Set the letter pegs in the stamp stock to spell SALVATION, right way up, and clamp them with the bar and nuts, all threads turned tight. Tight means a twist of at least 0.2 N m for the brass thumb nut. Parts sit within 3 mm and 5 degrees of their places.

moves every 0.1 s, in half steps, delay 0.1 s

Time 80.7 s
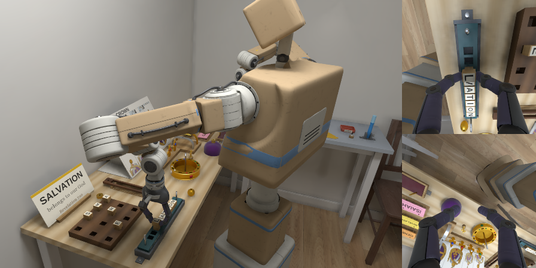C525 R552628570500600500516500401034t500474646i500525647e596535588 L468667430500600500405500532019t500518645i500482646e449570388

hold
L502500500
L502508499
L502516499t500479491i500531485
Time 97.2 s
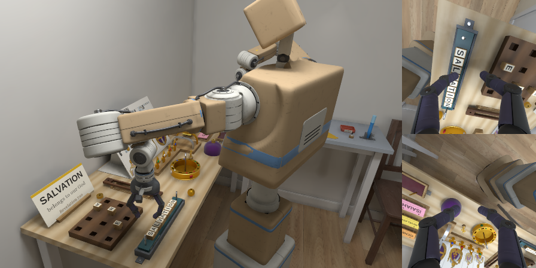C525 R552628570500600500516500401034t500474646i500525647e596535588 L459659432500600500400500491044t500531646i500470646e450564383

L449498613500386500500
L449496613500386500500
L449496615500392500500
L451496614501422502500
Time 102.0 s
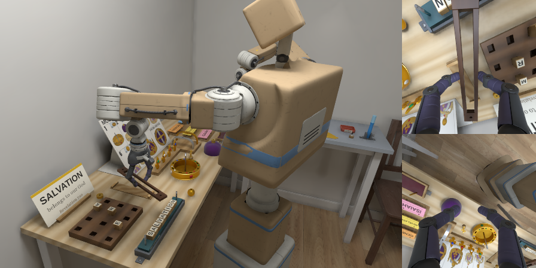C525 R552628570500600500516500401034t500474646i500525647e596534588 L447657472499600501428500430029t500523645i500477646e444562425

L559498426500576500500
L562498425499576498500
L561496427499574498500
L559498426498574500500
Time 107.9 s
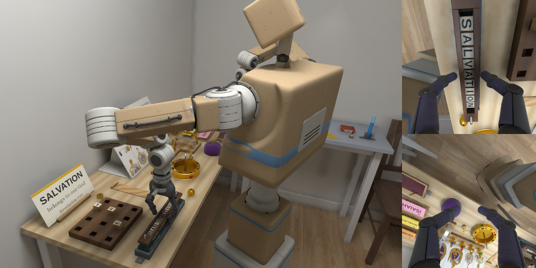C525 R552628570500600500516500401034t500474646i500525647e596535588 L472668441500600500406500533046t500531645i500469646e445570404

L498456500500496500500
L492430498500490500500t500500501
L469426490500464500500
L442438486500434500500t500496500i500504500e510454449
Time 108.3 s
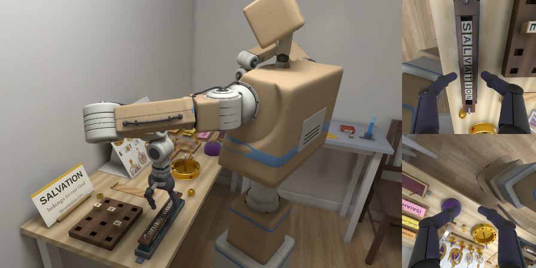C525 R552628570500600500516500401034t500474646i500525647e596535588 L471660441500600500404500529046t500531646i500469646e444565402

L411462478500408500500t500495500e514468442
L389486475500394500500e517484447
L377496472500388500500t500496499i500505499
L377498472498388500500t500489497i500516496
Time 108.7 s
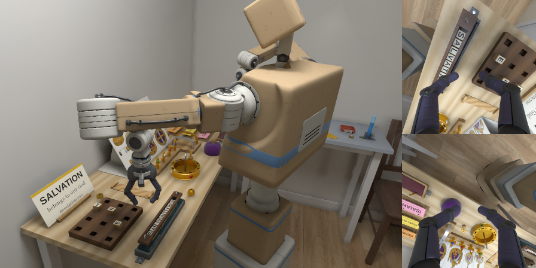C525 R552628570500600500516500401034t500474646i500525647e596535588 L453651437500600501405500469038t500527646i500472646e447558389

L381496473498386501500t500497499i500504499
L389496475500390502500t500504501i500497502
L414498481499410504500
L444498486499434504500t500504501
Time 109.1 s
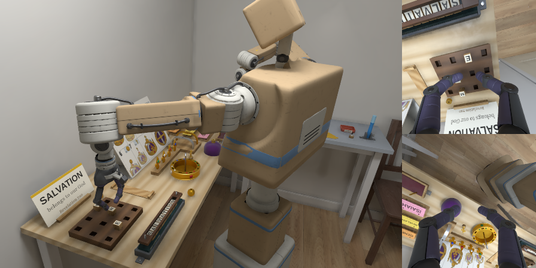C525 R552628570500600500516500401034t500474646i500525647e596535588 L428651432501600500458501409027t500523645i500479645e448559388

L475496494500466502500
L496496499500488502500i500499500
L504498501
L504498501
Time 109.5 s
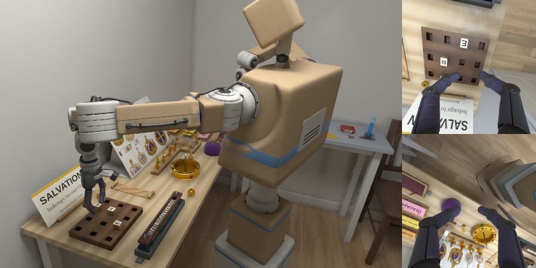C525 R552628570500600500516500401034t500474646i500525647e596535588 L420651430500600500488500401035t500526646i500475647e447559390

B500500499
B503497489
B508491472
B513485455
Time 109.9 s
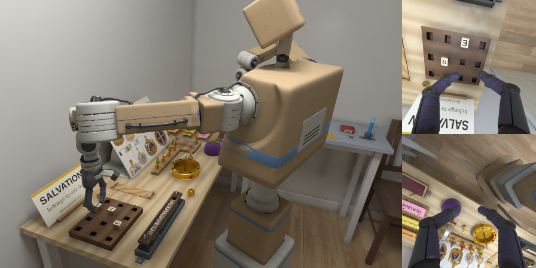C525 R553628570500600500515500401034t500474646i500525647e598535588 L419652432500600500487500401036t500526646i500474647e446559392

B515482446
B515482446
B513486457
B508491473
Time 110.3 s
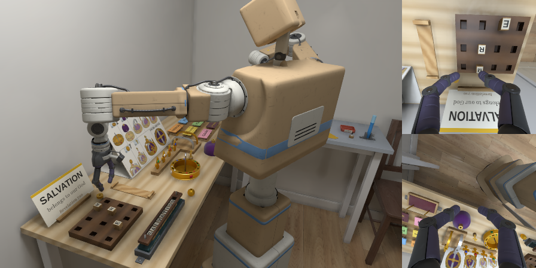C525 R569629581500600500501500400034t500474646i500525647e616535591 L417651464500600500472500404036t500526646i500474647e438559419

hold
hold
hold
hold
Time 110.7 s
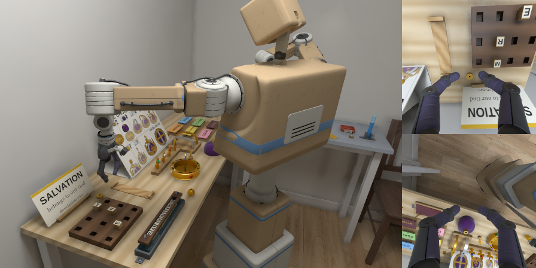C525 R575628583500600500496500400034t500474646i500525647e622534592 L417651473500600500468500405036t500526646i500474647e436559427

hold
hold
hold
hold
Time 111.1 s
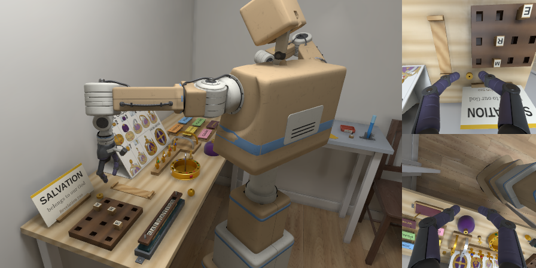C525 R574628583500600500496500400034t500474646i500525647e622535592 L417652473500600500468500405036t500526646i500474647e436559428

hold
hold
L486512505
L466532512
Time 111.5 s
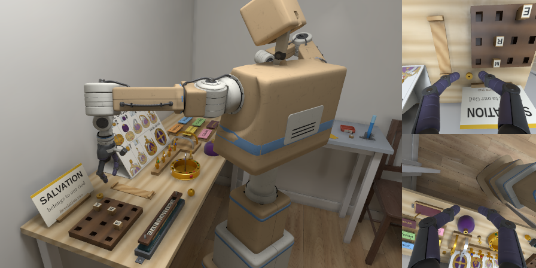C525 R574628583500600500496500400034t500474646i500525647e622535592 L417652473500600500468500405036t500526646i500474647e436559428

L443558521
L430574524
L446570518500502502500
L473554510
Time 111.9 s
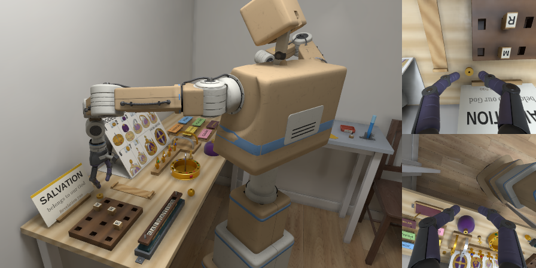C525 R574628583500600500496500400034t500474646i500525647e622535592 L406663477501600500468500405036t500526646i500474647e435566440

L493538502
L500524498
L502512499
hold
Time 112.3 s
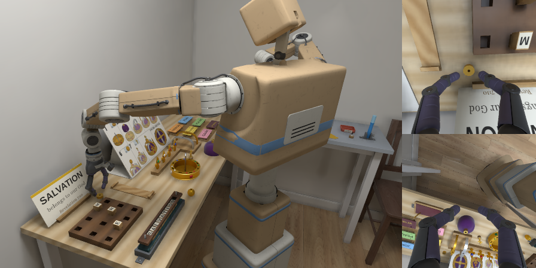C525 R574628583500600500496500400034t500474646i500525647e622535592 L402673478500600500467500406036t500526646i500474647e437572448

L504498501
hold
hold
hold
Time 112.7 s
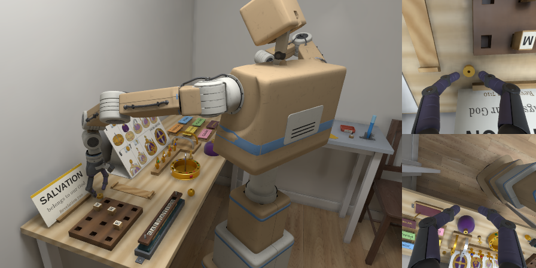C525 R574628583500600500496500400034t500474646i500525647e622535592 L402674478500600500467500406036t500526646i500474647e437573448

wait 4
L504494499
hold
L504496499
hold
Rt500499500i500501500 L502502499
L502512499
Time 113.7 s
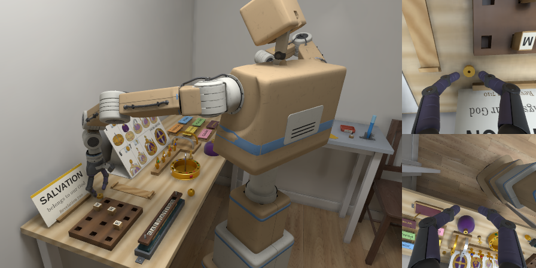C525 R574628583500600500496500400034t500474646i500525647e622535592 L402674478500600500467500406036t500526646i500474647e437573448

L504520499
L504522499
L503516497t500495500i500505500
L502508499
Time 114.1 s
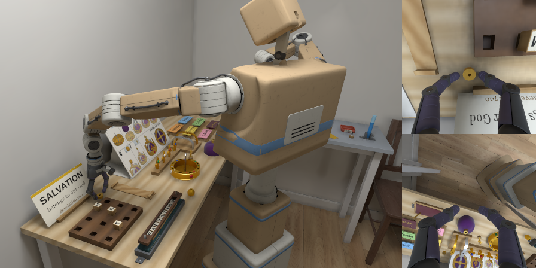C525 R574628583500600500496500400036t500474646i500526647e622535592 L402678478500600500467500406035t500526646i500474647e438576450

Lt500495500i500505500
Lt500495500i500505500
L505496497t500498500i500502500
Lt500495498i500509497
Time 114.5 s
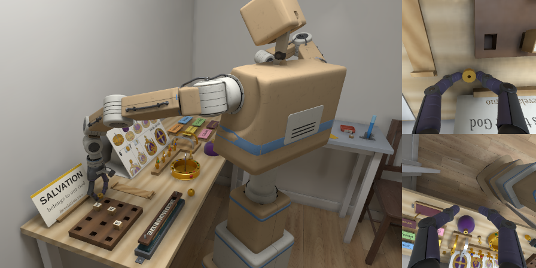C525 R574628583500600500496500400036t500474646i500526647e622535592 L402679478500600500467500406025t500520646i500479647e438577451

Lt500487495i500520492
Lt500480491i500530485
L502486499t500480491i500529486
L502468499t500480491i500529486
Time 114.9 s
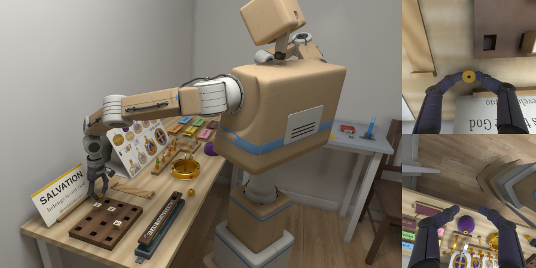C525 R574628583500600500496500400036t500474646i500526647e622535592 L402679478500600500467500406019t500518645i500482646e438577450

R510500500 L504440499
R519502505 L504410499
R541506510 L508392502500494500500
R566510518 L513386505500486500500e494438476
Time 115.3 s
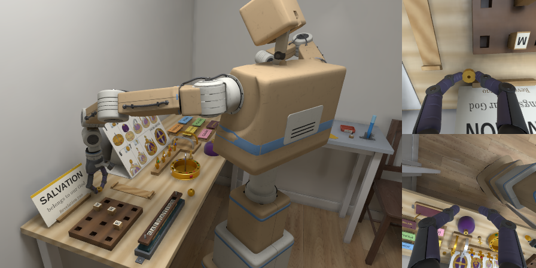C525 R576629583500600500496500400036t500474646i500526647e623535592 L402668478499600500467500406019t500518645i500483646e436569445

R584516527 L534402514500470498500e494450482
R595518532 L563434528499454498500e498466493
R600518531 L588464542498456500500e499480504
R598518530 L604484553500476500500
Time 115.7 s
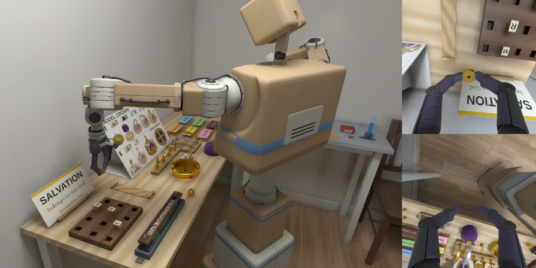C525 R592632588500600500496500400036t500474646i500526647e640540590 L409649481500600500487500401019t500518645i500483646e435559439

R600520531 L614494557500492498500
R598518530 L616500555
R600518531 L619500560e507478565
R600520531 L617498560e511470579
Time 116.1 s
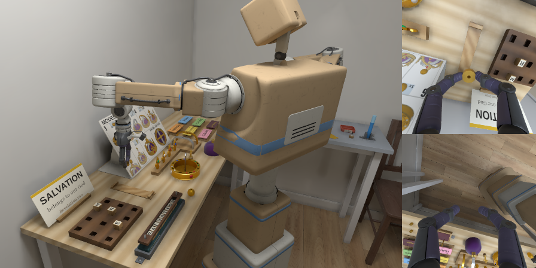C525 R612636595499600500496500400036t500474646i500526647e661549583 L431647492499600500498500400019t500518645i500483646e435559443

R592518529e552540457 L608496553e518482577
R567512521e529522474 L600498547
R531502510 L586498542
L552500523
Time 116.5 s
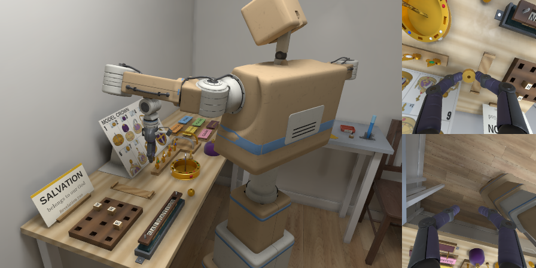C525 R630641600499600499496499400036t500474646i500526647e673559573 L455647504499600500498500400019t500518645i500483646e438554460

hold
R497494497500500498500 L501498496
R499494498
hold
